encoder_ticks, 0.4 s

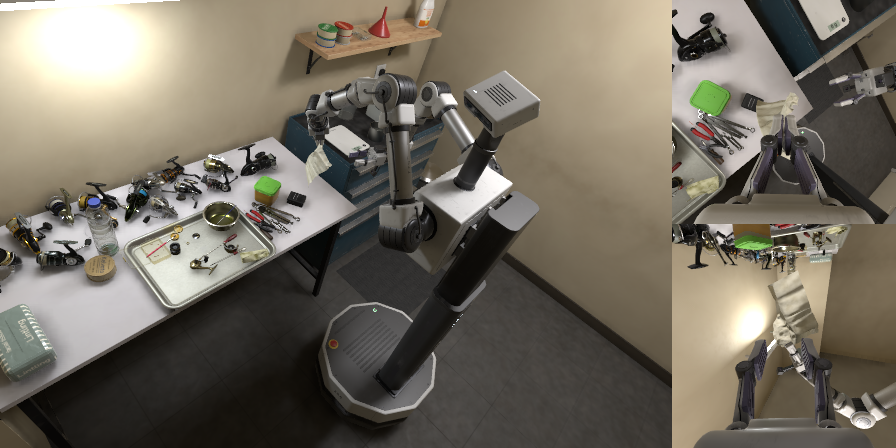R joints 114 15 111 96 -84 1, 542 -120 995, 34 94 0, -94 34 0, 45. L joints 148 -14 99 57 -45 113, 595 64 1109, 21 -45 -87, -60 -76 25, 1. Torso joints 678. Camera -225 1028 1940, 40 -60 -70, -69 -70 21
3340,2217,3307,3140,1090,2063,45,3733,1890,3179,2696,1540,3337,1,678

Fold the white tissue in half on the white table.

3342,2216,3310,3141,1090,2063,45,3731,1895,3180,2692,1543,3335,0,678
